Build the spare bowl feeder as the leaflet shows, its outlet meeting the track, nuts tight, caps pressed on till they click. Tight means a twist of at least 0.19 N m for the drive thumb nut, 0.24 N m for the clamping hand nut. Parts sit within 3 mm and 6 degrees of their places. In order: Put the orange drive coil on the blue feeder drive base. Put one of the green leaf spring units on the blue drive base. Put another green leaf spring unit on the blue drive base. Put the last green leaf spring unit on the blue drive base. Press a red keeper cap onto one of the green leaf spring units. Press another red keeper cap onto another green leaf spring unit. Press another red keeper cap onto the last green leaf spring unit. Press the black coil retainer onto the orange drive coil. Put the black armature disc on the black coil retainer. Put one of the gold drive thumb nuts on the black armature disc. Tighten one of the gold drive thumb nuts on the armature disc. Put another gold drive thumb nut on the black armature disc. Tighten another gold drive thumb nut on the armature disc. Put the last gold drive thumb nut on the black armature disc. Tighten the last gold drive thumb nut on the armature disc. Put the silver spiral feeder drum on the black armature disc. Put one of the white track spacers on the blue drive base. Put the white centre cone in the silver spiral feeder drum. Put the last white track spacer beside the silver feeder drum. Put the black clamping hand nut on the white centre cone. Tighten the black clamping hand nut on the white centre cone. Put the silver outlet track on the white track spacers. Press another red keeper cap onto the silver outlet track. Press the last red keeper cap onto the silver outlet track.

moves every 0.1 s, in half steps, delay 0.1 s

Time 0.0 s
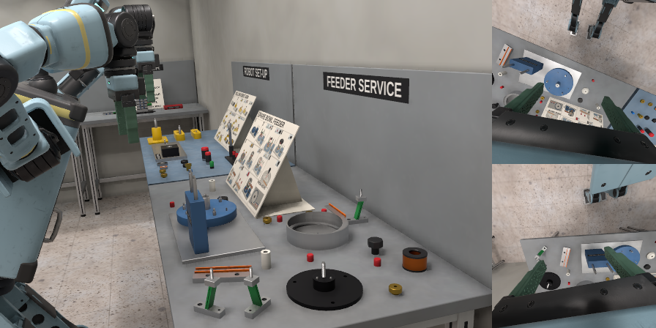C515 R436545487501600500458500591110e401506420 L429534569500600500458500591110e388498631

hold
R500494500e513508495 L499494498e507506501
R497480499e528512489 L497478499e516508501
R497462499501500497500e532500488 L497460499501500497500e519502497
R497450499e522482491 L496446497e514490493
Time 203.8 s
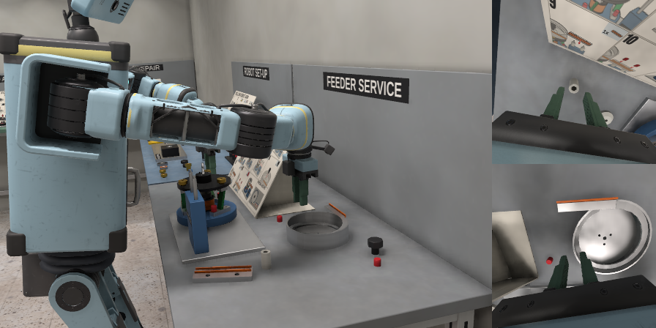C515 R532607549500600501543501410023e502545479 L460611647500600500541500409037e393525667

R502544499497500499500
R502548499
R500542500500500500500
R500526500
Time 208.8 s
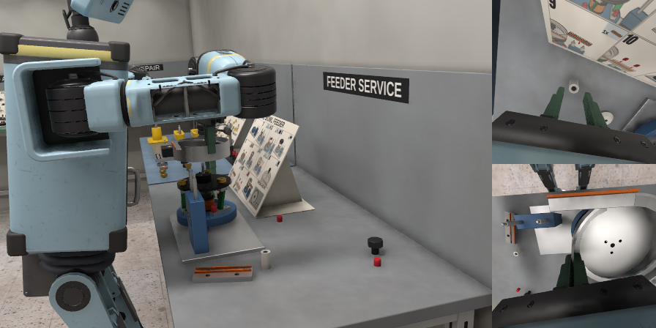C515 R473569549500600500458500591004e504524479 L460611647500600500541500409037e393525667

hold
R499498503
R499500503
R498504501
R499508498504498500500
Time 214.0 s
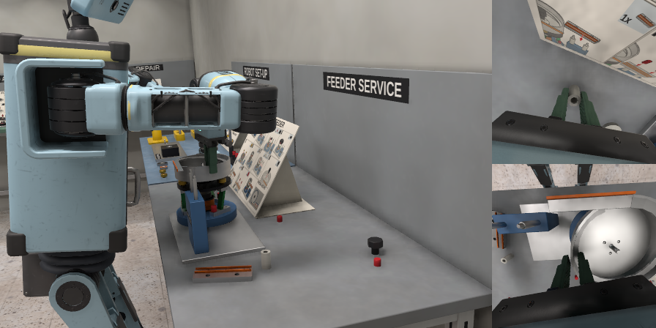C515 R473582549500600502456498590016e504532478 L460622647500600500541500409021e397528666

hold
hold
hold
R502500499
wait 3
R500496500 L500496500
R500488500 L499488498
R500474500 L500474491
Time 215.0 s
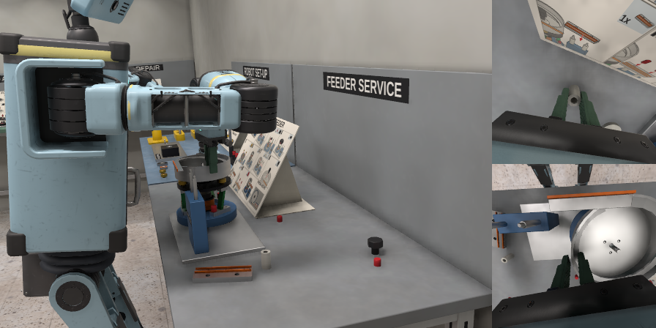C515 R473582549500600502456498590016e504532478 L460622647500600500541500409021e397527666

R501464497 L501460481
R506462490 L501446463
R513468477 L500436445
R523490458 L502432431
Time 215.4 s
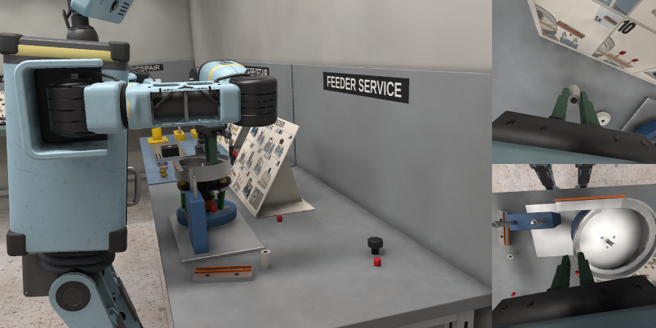C515 R474574548500600502456498590016e504528477 L460612641500600500541500409021e395526666

R531514443 L503430424
R539536429 L502428422
R545548422499502498500 L501428420
R546554417 L501430420
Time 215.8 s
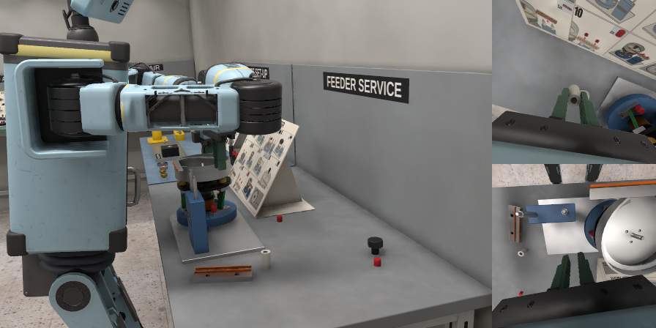C515 R481578535500600502457498590016e506530464 L461597625501600500541500409021e398522666

R546556417497502499522 L503430419
R546558417 L503430419
R546556417 L502430422501500502500
R545556418 L501432420e563452473
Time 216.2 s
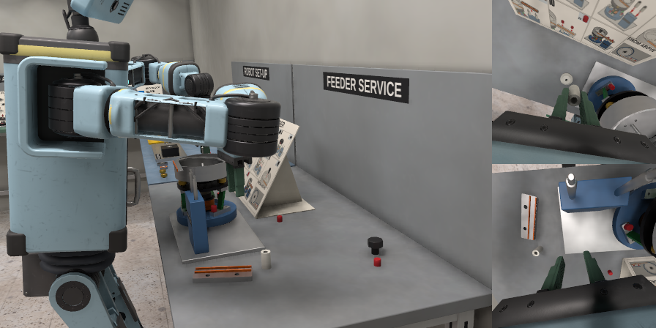C515 R492590517500600501458499591038e503536443 L462581608501600500541500409021e408516664

R545556418 L501436416e566448467
R544554420 L502448410e573452459
R540554427499502498500 L503460403e581458448
R532546440 L505474393e590460434
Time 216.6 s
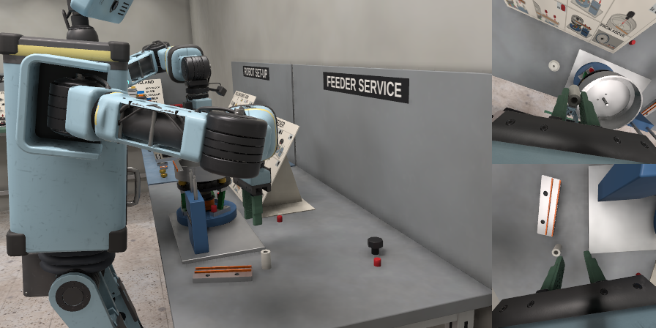C515 R501602500500600501458499591038e496539425 L462569589500600501541501409021e423506657

R525536457 L504484387e592464422
R514526475498500501500 L503492383e593470410
R508512489 L503492381e586474402
L503492381e578476395
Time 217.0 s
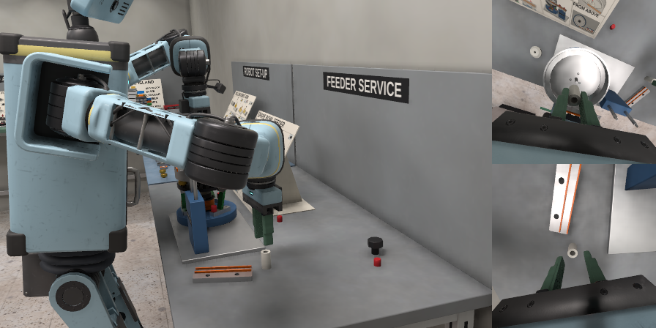C515 R506609492500600500458500591038e491541418 L464565565500600501541501409021e443498640

L502492379e568482389
R500498500 L503492381499498498500e555486387
L503492381e546488385
L503498385e538494387
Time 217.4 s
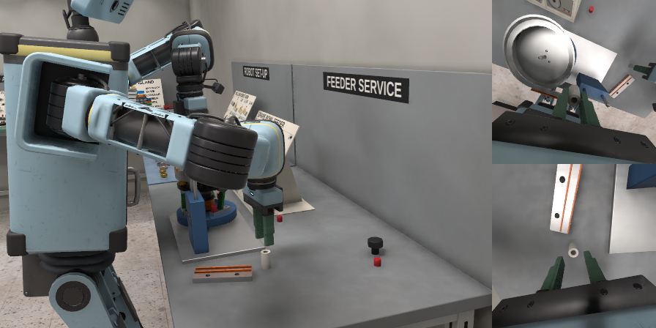C515 R506609492500600500458500591038e491541418 L464564539500600501542501409021e458494617

L503498394e527498397
L502500415e517502416
L501504438e511504440
L502506465e507506467
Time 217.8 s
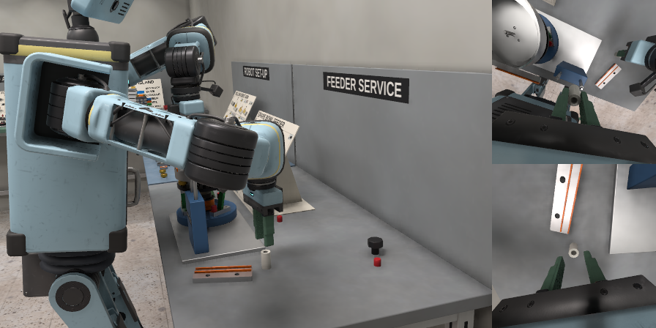C515 R506609492500600500458500591038e491541418 L465563518500600501542501409021e464493595

L501504486e501504486
Le498500496
hold
hold
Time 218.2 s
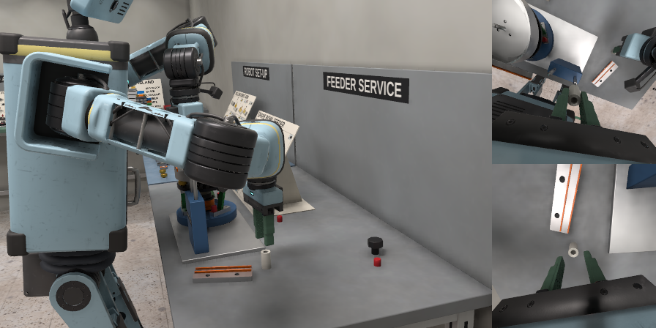C515 R506609492500600500458500591038e491541418 L465564515500600500542500409021e465493590

L502500499
hold
L500500500
hold
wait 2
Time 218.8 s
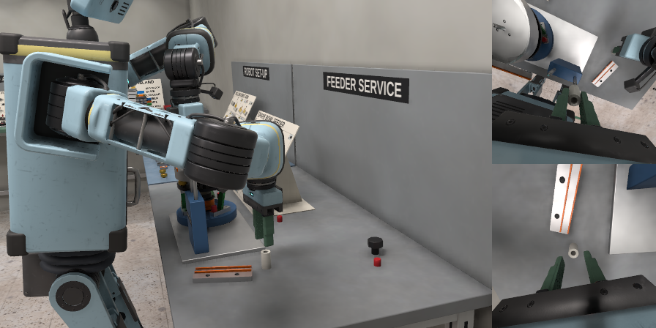C515 R506610492500600500458500591038e491541418 L465564515500600500542500409021e465494590

L500502500
L500504500
L500508500
L502510499
L501512497
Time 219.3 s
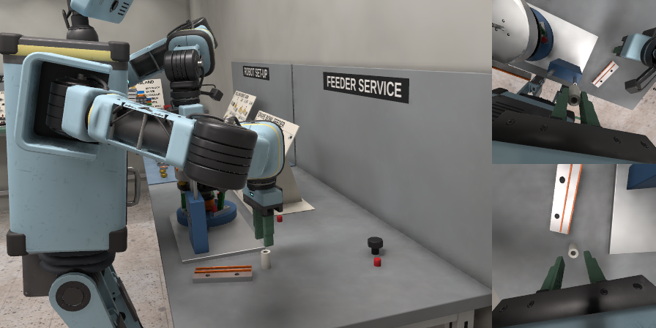C515 R506610492500600500458500591038e491541418 L465565515500600500542500409021e466494590

L501512497
L499512498499500503500
L499510498
L500510500
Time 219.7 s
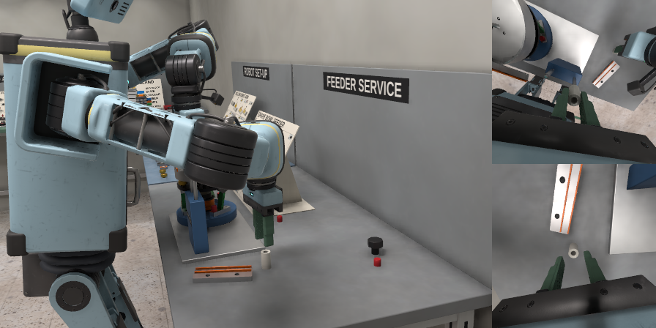C515 R506610492500600500458500591038e491541418 L466568514499600500542500409021e466496589

L502510499
L500512500
L500512500
L500510500
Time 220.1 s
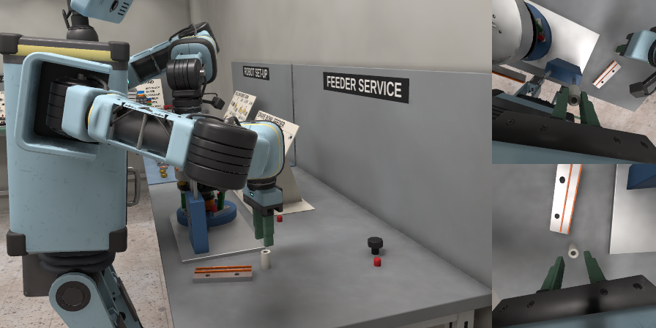C515 R506610492500600500458500591038e491541418 L466570514499600500542500409021e467497589

L500510500
L500510500
L500512500
L500512500
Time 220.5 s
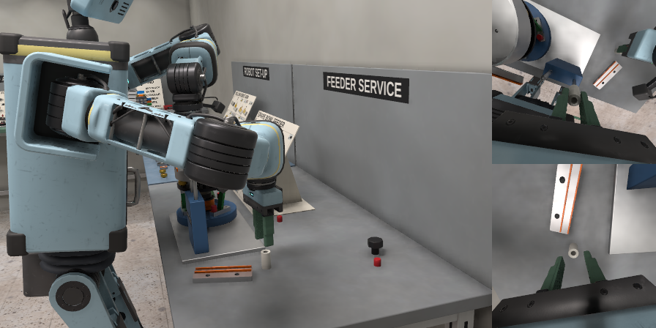C515 R506610492500600500458500591038e491541418 L466573514499600500542500409021e467498589

L500512500
L500510500
L500510500
L500510500
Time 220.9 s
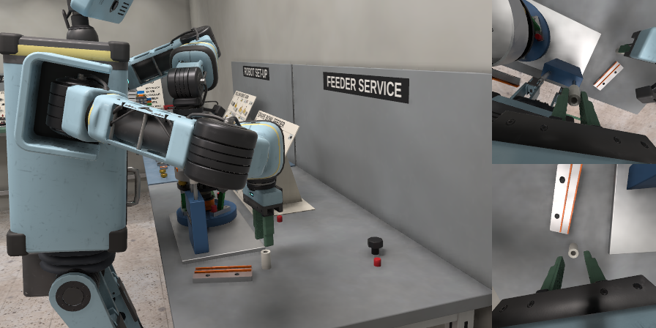C515 R506610492500600500458500591038e491541418 L466575514499600500542500409021e468500588

L500512500
L500512500e501498497
L500510500
L500510500
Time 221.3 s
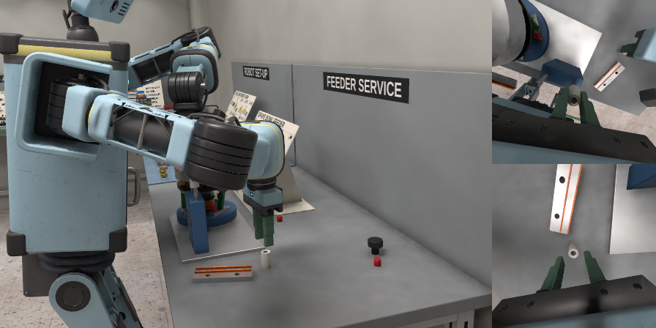C515 R506610492500600500458500591038e491541418 L466578514499600500542500409021e468501588

L500510500
L500512500
L500510500
L500510500
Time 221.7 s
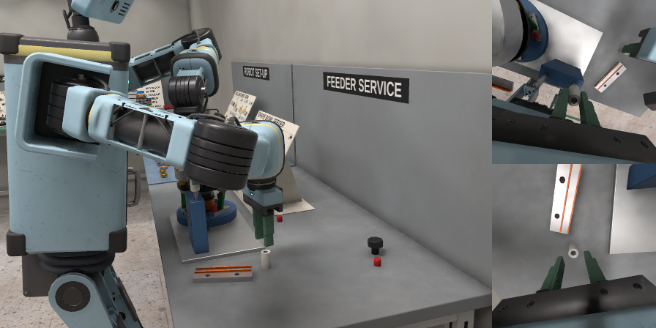C515 R506610492500600500458500591038e491541418 L466580514499600500542500409021e468501587

L500512500
L500512500
L500510500
L500510500
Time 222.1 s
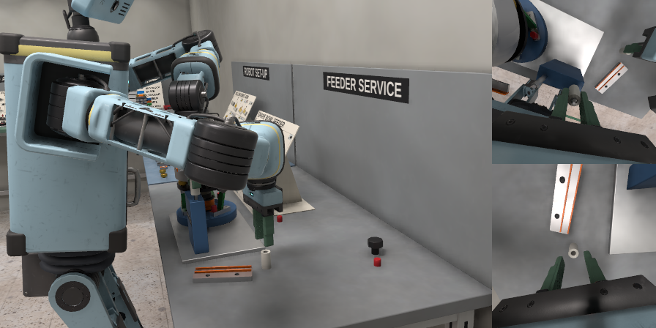C515 R506610492500600500458500591038e491541418 L466582514499600500542500409021e469503587

L500512500
L500512500
L500510500
L500508500
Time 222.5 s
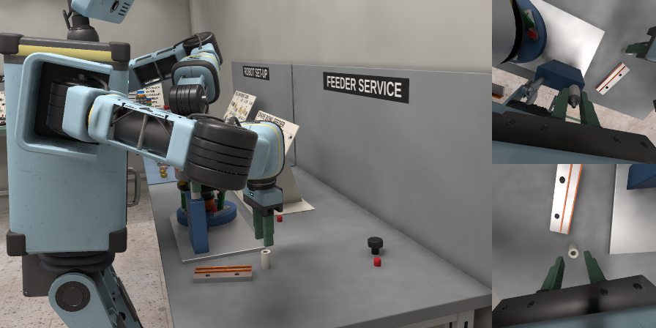C515 R506610492500600500458500591038e491541418 L466585514499600500542500409021e469504587

L500506500
hold
hold
L501500502500500500512
hold
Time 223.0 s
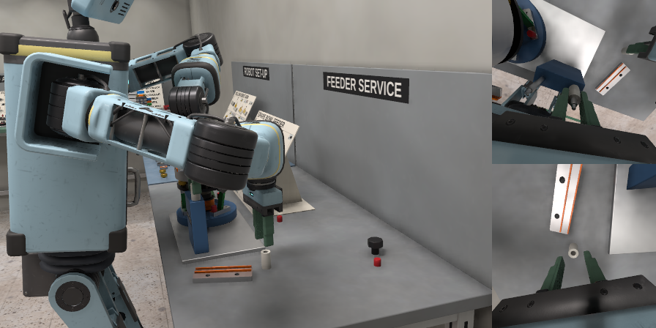C515 R506610492500600500458500591038e491541418 L466586514499600500542500409021e469505586

hold
L500498500
L500494500
L502488499
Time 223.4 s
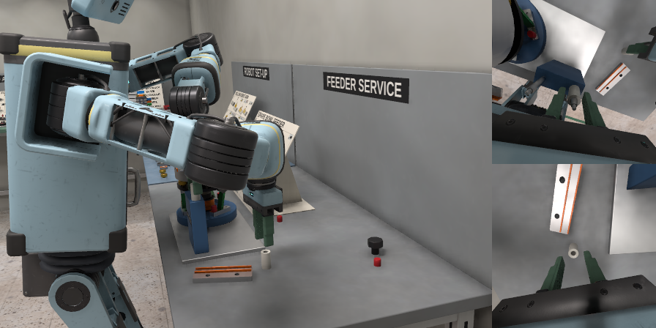C515 R506610492500600500458500591038e491541418 L466585514499600500542500409033e469505587

L503478501
L505466504
L516462514
L533468528500500500533e493482533
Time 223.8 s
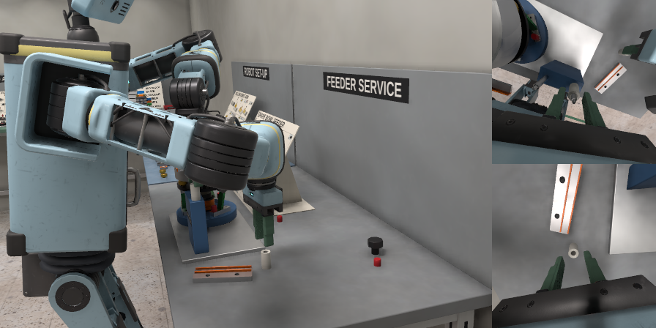C515 R506610492500600500458500591038e491541418 L467580515499600500542500409033e469503588

L554482546e491492548
L569496563e492504558
L580506573e493514563
L582514579500500500500e494522562
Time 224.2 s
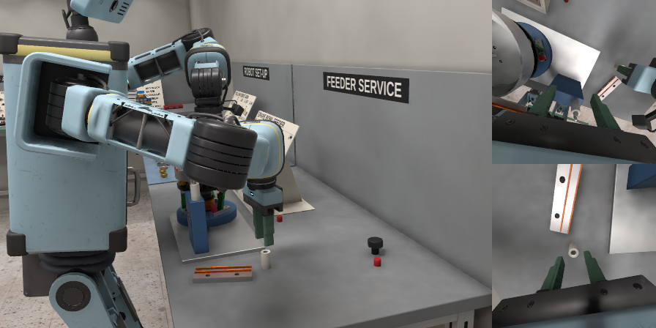C515 R506609492500600500458500591038e491541418 L479577526499600500542500409066e467501598

L583514583e491520559
L580516587e489520556
L573516590e485518553
L561518594e483518554
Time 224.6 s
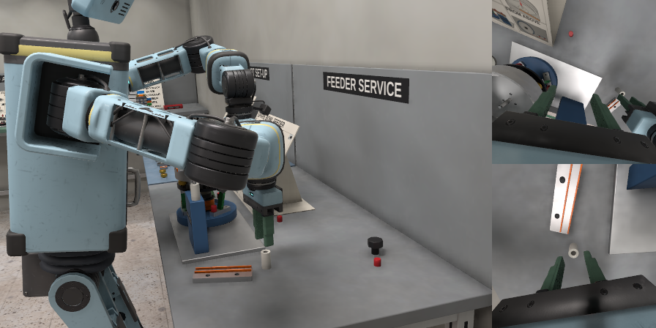C515 R506610492500600500458500591038e491541418 L496580545499600500542500409066e465506611

L547520602e477516560
L530522604e471516565
L509520606e461510571
L483522604e453510577
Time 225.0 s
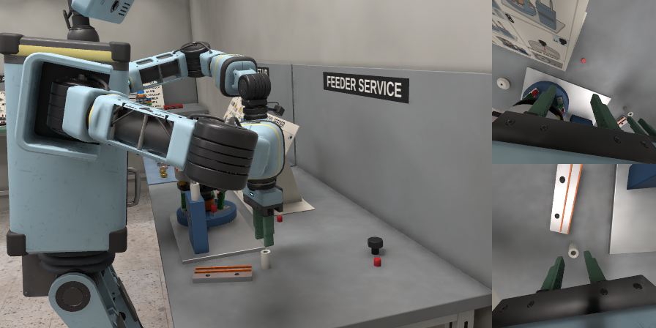C515 R506609492500600500458500591038e491541418 L504584567499600500542500409066e460509623

L457522598e443506580
L438522592e434504580
L426516582
L413518575
